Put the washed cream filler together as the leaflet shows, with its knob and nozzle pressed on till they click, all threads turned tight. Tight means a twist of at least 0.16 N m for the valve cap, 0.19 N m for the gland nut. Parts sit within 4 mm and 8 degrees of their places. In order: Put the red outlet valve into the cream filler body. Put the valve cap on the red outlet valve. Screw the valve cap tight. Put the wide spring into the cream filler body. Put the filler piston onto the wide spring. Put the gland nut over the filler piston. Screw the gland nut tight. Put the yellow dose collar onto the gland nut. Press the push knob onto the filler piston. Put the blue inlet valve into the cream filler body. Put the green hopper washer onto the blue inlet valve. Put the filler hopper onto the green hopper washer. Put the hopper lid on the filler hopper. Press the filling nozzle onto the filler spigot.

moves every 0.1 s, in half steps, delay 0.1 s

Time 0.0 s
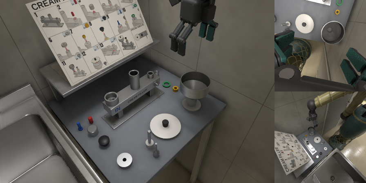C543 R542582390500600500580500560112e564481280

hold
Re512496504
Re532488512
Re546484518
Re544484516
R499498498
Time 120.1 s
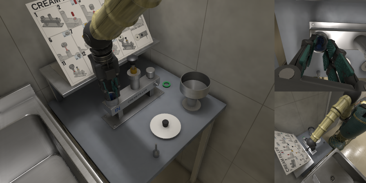C543 R473623386500600500588500547026e541497316

R570444505500494500509
R585458519500492500500
R595468528500492500505
R597478536500494500500
R596488543499494498505
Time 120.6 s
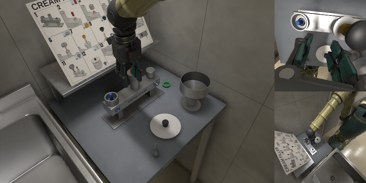C543 R494610391499600500585500552044e558487314

R593500548499492498500
R590508551499492498505
R588518556500494500500
R582528558502494499504
R573540563502492499500
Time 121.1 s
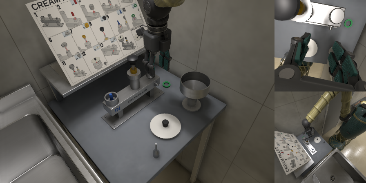C543 R518612404499600500582501557057e574485323

R563550565499492498504
R552562564499494498500
R542572564502494499500
R524580562502494499500
R510586558502494499500
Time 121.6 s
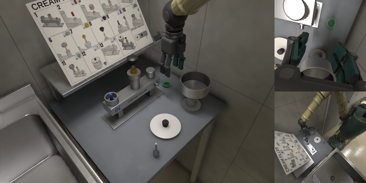C543 R533628421500600499578500563063e581494340

R493590553502492499500
R483588548503492501500
R479576537503494501500
R481558526
R488530513501498502500
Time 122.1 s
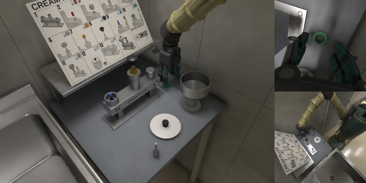C543 R531651434500600499574500567063e576510357

R494508502
hold
R499498498502500499500
hold
R499500498500500500496
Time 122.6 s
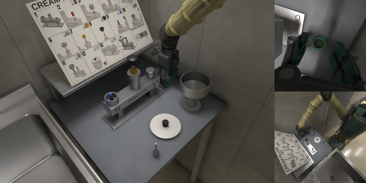C543 R530653435500600500574500568063e575514359

R499508496
R497518497500500500493
R497526497
R497524497
R499514496
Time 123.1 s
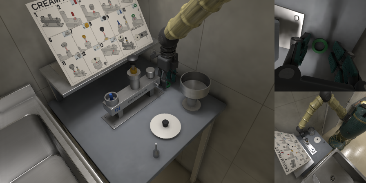C543 R529657435500600500574500568055e574516361

hold
hold
R499498498500500500478
hold
hold
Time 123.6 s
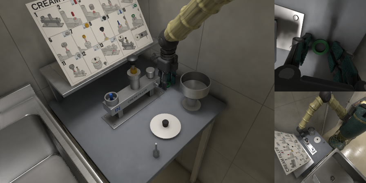C543 R529659435500600500574500568042e573516361

hold
R500498500
R500498500500500500496
hold
hold
R506468487500502500500
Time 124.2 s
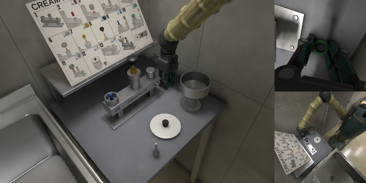C543 R529658435500600500574500568036e573516361

R514434474500504500500
R519410457500506500500
R517408445500506500500
R504410439499508498500
R489414434499508498500
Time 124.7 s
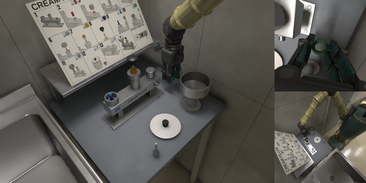C543 R533640425499600501577500564036e578503351

R469420430499508498500
R453426427497506499500
R439436430497506499500
R430446433497508499500
R420458435498508501500
